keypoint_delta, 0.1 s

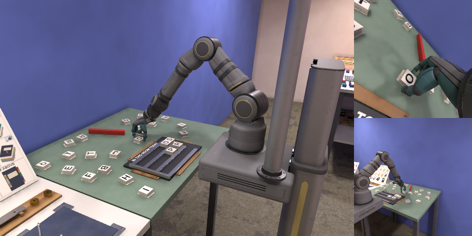R -158 566 1221, 0 100 0, -85 0 53, 27, tips 13 12 105, 13 67 106, 6 37 62. Base. Camera 587, 1 35 93, 100 -3 0

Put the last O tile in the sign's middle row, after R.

R500505500495501503504501497t500504500i500495500m500500500 B500500500
